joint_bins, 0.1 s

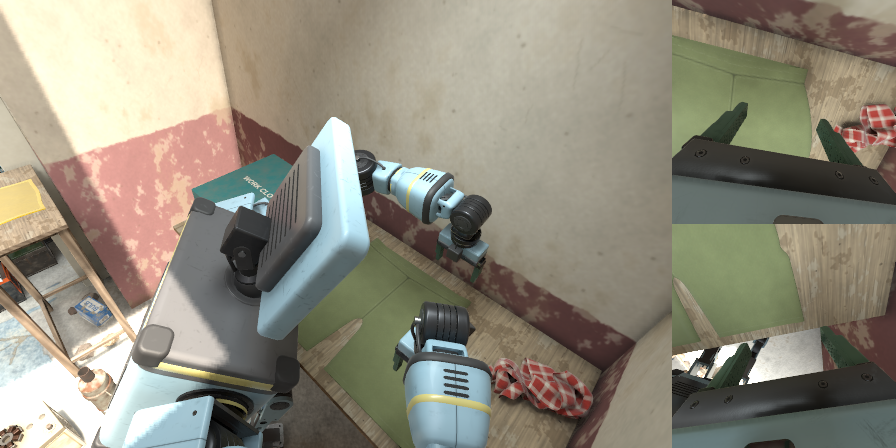R joints 139 32 -92 109 -71 93 -145, 447 -109 211, -1 0 -100, 67 -74 0, 97. L joints 139 28 -101 76 96 -93 88, 621 204 206, 12 12 -98, 66 -75 -1, 97. Torso joints 366. Base. Camera 247 -423 924, 5 75 -66, 100 -5 2

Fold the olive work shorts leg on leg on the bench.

123 130 126 132 122 124 129 206 123 127 127 125 125 132 127 206 128 128 128 128
